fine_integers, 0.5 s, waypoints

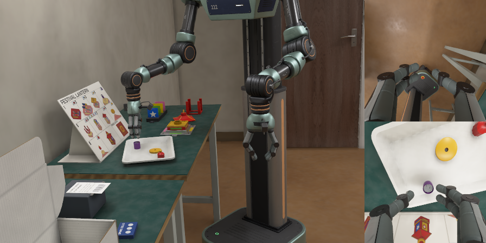R 485 -241 72, 0 0 -100, 80 60 0, 44, tips 0 -31 145, 12 29 146, -12 30 146. L 461 395 94, 1 0 -100, 68 -74 0, 26, tips 0 22 146, 12 -20 146, -12 -20 146. Base. Camera 1536 1177 583, -66 -71 -26, -72 69 -7
48467,-24079,7247,13972,28125,-4,4365,0,-3129,14533,1151,2941,14636,-1151,2951,14635,46106,39480,9379,29257,11426,98,2560,0,2224,14560,1151,-2046,14650,-1152,-2046,14650,0,0,0

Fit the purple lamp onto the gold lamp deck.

49133,-23974,6663,13625,28318,-26,4392,0,-3148,14533,1152,2941,14633,-1152,2900,14640,46106,39478,9378,29263,11426,114,2613,0,2248,14565,1152,-2079,14659,-1152,-2079,14659,-10,-10,0
